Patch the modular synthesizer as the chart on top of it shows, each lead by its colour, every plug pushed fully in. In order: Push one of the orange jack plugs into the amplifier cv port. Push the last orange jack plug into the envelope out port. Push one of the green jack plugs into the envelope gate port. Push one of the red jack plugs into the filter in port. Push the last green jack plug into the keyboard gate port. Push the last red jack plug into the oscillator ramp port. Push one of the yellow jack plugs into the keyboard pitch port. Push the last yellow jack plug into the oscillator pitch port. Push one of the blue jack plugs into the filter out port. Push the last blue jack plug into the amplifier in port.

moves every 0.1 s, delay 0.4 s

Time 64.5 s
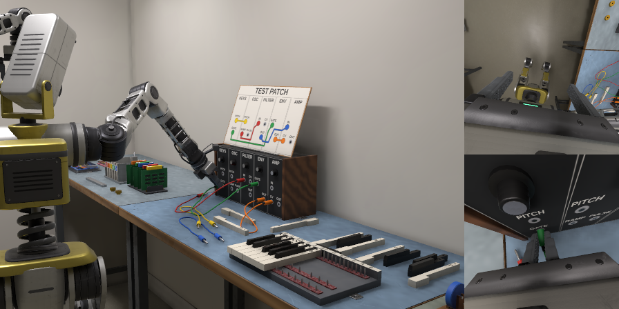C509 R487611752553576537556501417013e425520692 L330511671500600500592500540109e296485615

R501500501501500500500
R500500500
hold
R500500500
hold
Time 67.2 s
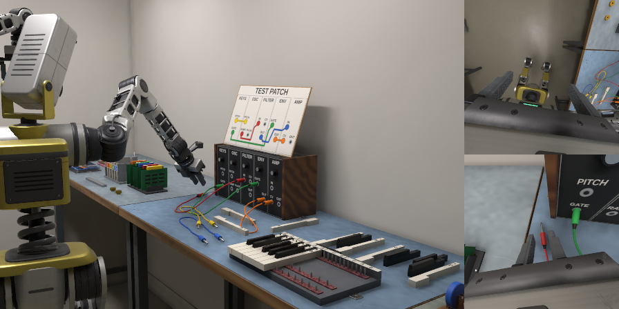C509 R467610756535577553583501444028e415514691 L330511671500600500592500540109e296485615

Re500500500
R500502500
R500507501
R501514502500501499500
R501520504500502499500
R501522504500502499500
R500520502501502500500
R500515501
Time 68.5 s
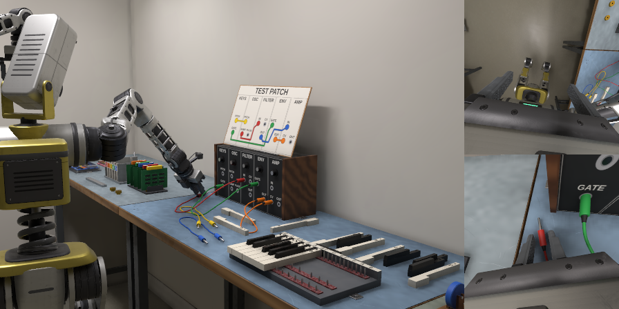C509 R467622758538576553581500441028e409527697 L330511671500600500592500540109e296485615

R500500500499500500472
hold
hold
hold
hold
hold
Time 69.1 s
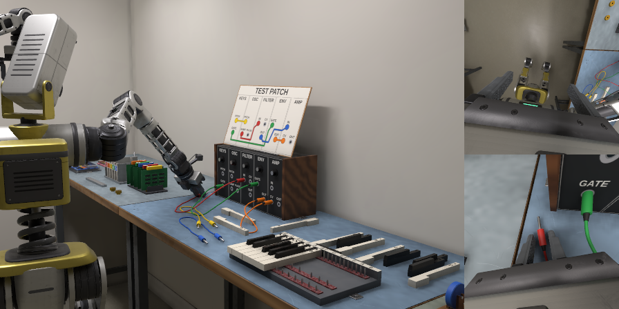C509 R467622758538576552581500441028e410527697 L330511671500600500592500540109e296485615

hold
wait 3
R500497500
R500493500
R500486498501501500500
R500479496501502500500
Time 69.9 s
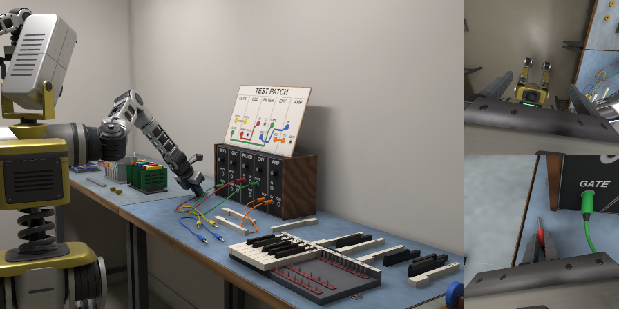C509 R467622758538577552581500441013e410527697 L330511671500600500592500540109e296485615

R501472491500503500500
R504469484500505500500
R508471476500507500500
R513476469500509499500
R519488465500510499500
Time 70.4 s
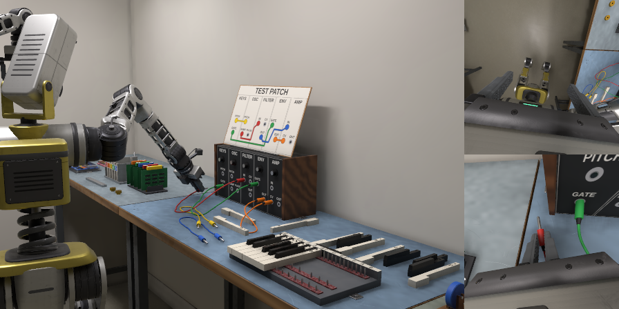C509 R467612755540576551579500439013e410519693 L330511672500600500592500540109e296485615

R522499464500511500500
R524510469500512500500
R524515476500511500500
R521516484500509500500
R516514491500507500500
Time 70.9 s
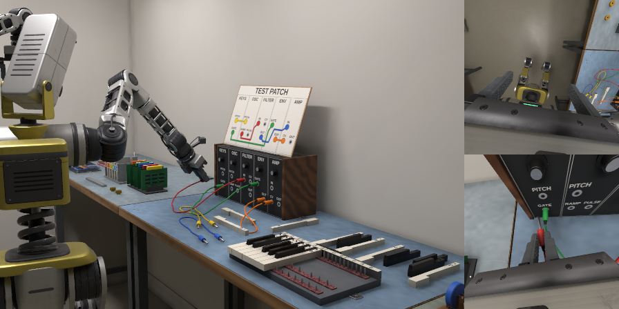C509 R477604738549576544567500425013e407510688 L330511671500600500592500540109e296485615

R511509497
R506505500500502500500
hold
R500501500
hold
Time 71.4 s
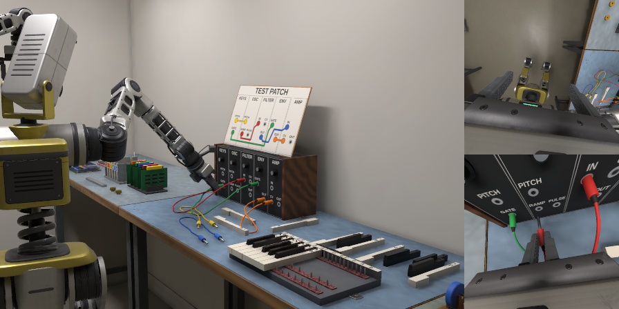C509 R485611732554576537557500418013e409517693 L330511671500600500592500540109e296485615

hold
R501500501
R503500503
R506500504499500500500
R508499505
R509499506500500501500
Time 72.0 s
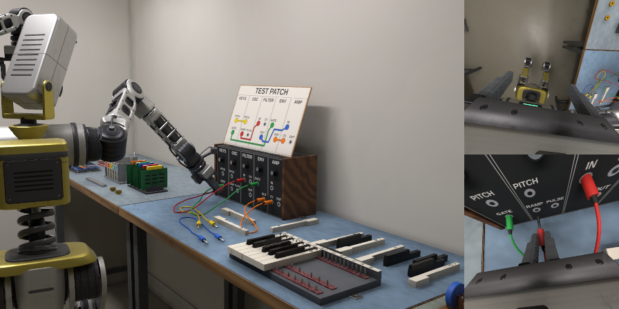C509 R486612732554576537556500417013e410518693 L330511671500600500592500540109e296485615

R510500507
R511500508
R512500509
R513500510
R514501511501500499500
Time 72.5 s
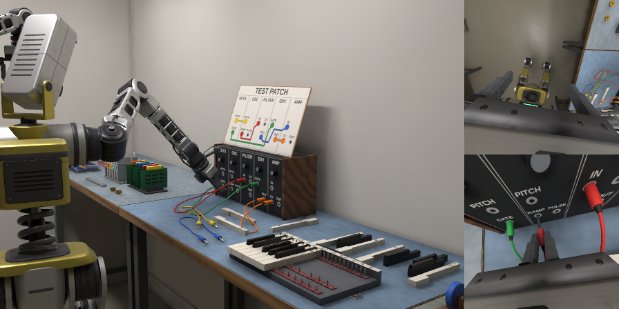C509 R490611735553576536556500417013e418517692 L330511671500600500592500540109e296485615

R512501510
R509501508502499499500
R507501507
hold
hold
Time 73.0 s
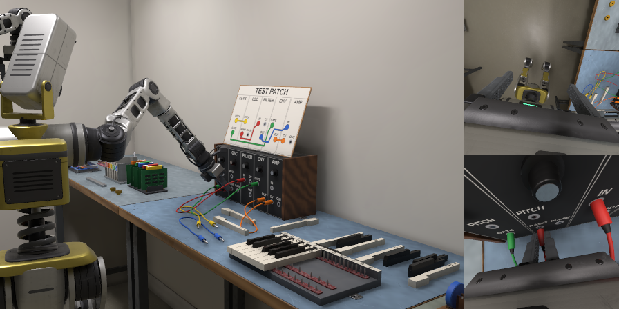C509 R496612739554576535555500417013e426517691 L330511671500600500592500540109e296485615

R505500505501500499500
R503500504
R501500502500500500500
R500500501
R500500500
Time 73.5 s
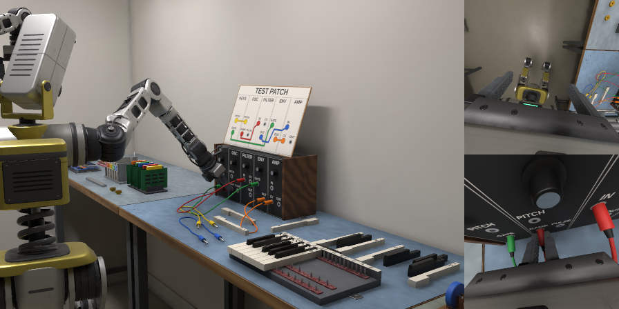C509 R496612738553577536556500417013e426517690 L330511671500600500592500540109e296485615

hold
hold
hold
R500500500500500500515
hold
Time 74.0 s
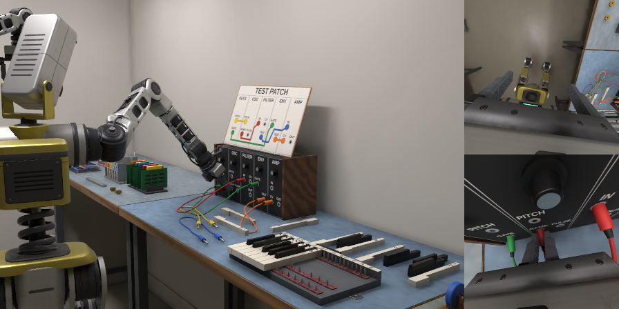C509 R496611738553577536555500417013e426517690 L331511671500600500592500540109e296485615

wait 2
R499498499
R497496498
R493490494500501500500
R490484488500504500500
R487477479500508499500
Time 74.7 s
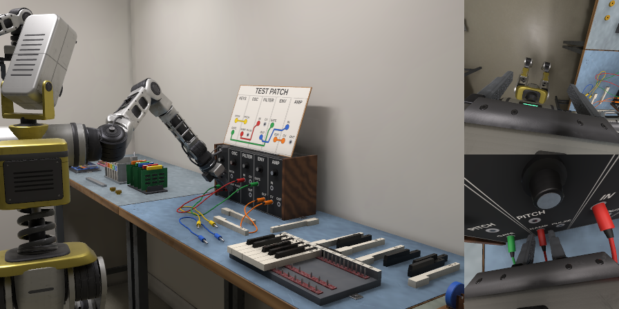C509 R495611738553577536555500417028e426516690 L330511671500600500592500540109e296485615

R486472469500513499500
R486472460500519499500
R488475452500524499500
R491482446500528499500e473485488
R492490442500532499500
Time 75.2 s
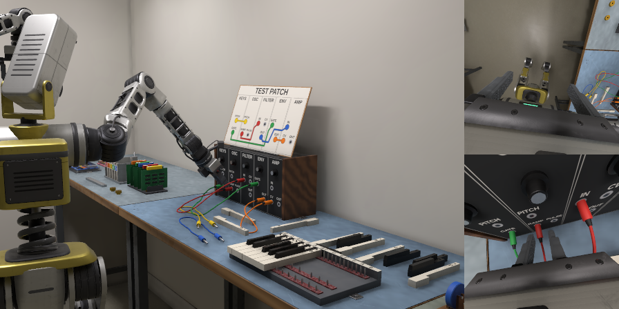C509 R490601729558576530546500411028e416507686 L330511672500600500592500540109e296485615

R493499439499534500500
R493506439499535501500
R494512440500535501500
R494515442500535501500
R494518447500535501500
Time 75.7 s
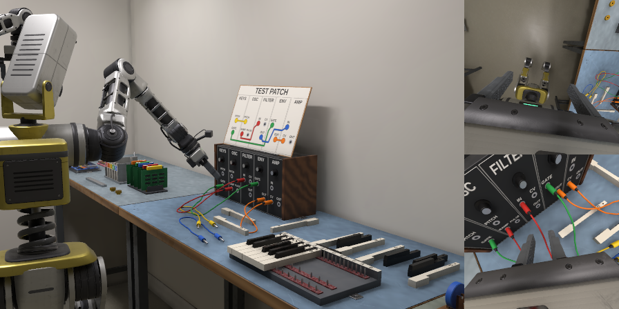C509 R485593704566575501501500400028e404500681 L330511671500600500592500540109e296485615

R495521454500535501500
R497522464500532501500
R498520474500527500500
R498516483500521500500
R499512491500514500500
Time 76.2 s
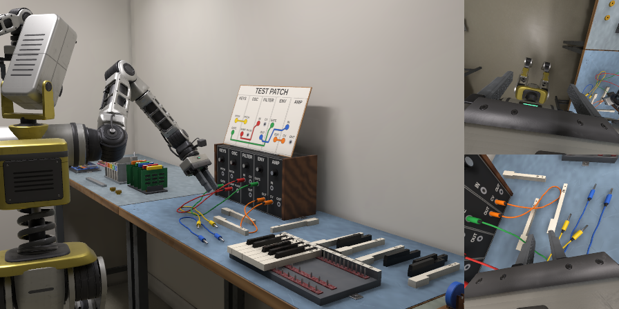C509 R482601673552576461440500420028e410504684 L330511671500600500592500540109e296485615

R500507497500508500500
R500503499
hold
R500500500
hold
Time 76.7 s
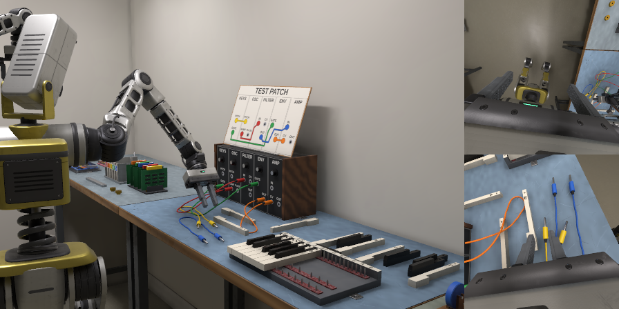C509 R482609662532576444413500450028e420511688 L330511671500600500592500540109e296485615

R501502499500501500491
R502505496500502500500
R502509493500504500500
R503514491500505500500
R503517491500505500500
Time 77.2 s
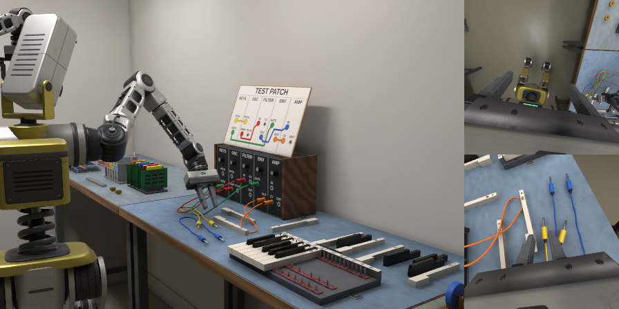C509 R482610662531576443412500453019e421511688 L330511671500600500592500540109e296485615

R503518493501504500500
R501516496501503500500
R500513498
R500509500
R500506500
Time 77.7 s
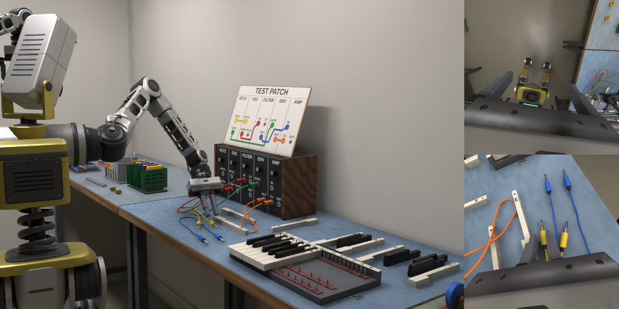C509 R483618658526577441408500460019e427517690 L330511671500600500592500540109e296485615

R500503500
R500501500
hold
R500500500500500500481
hold
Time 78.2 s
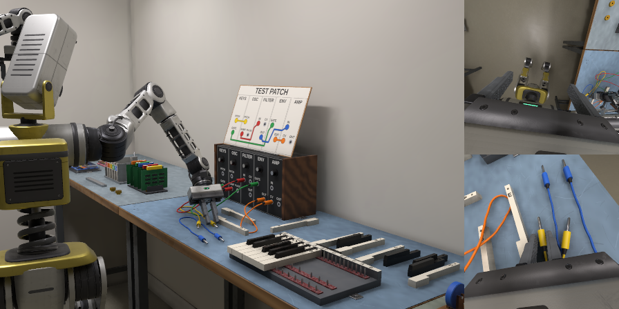C509 R483622658525577441408500460019e429520691 L330511671500600500592500540109e296485615

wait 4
R500497500
R499492501499499500500
R498483503499497500500
R498474507500495500500
R497464513500492500500
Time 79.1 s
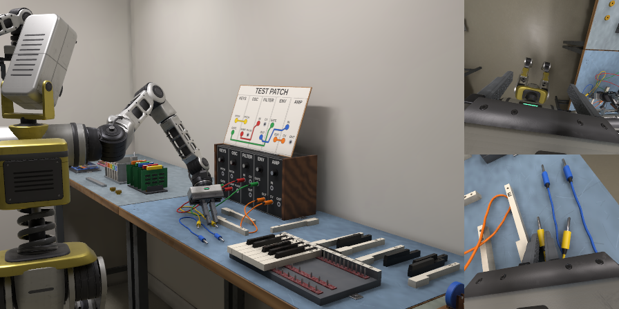C509 R483622658525577441408500460012e429520691 L330511671500600500592500540109e296485615

R496458519499488500500
R496456527499483500500
R496456534500480500500
R497458539500477500500
R498462543500475500500
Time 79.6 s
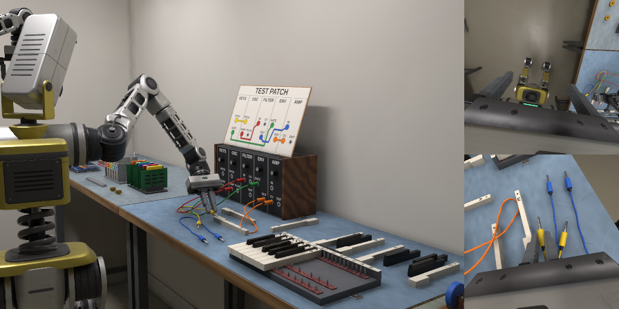C509 R482609662531577444413500451012e419508687 L331511671500600500592500540109e296485615

R498467547500474500500
R497473551500473500500
R496484554500472501500
R496495556500471501500
R495507557500471500500
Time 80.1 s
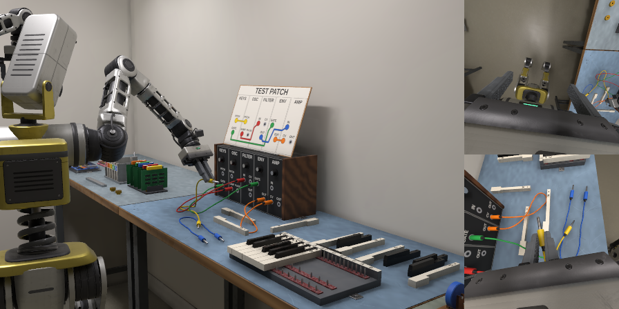C509 R480585685553576464444500417012e404495676 L330511671500600500592500540109e296485615

R494515557501472500500
R494521557501472501500
R495524556501472501500
R498525552500471501500
R501524546500472500500
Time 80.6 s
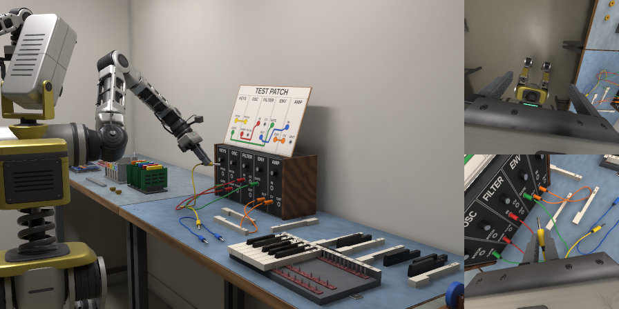C509 R477583712564577492488499401012e403496677 L330511671500600500592500540109e296485615

R504521536501475500500
R505517527501479501500
R505510516500486501500
R504506508500492500500
R502502503
